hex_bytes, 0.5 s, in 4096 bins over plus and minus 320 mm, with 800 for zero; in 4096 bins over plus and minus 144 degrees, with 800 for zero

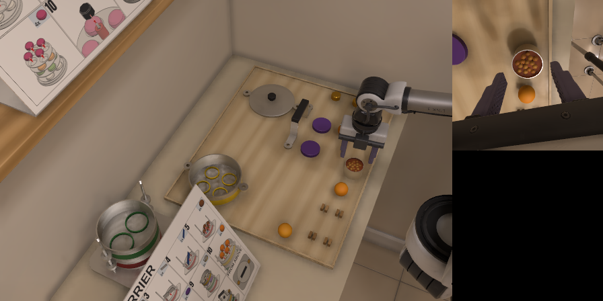R 295 1007 786, 0 100 0, 94 0 -33, 62. Base. Camera 1954, -4 78 63, 100 5 0

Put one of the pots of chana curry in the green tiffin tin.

7FA7FE9108008008006FE800800800
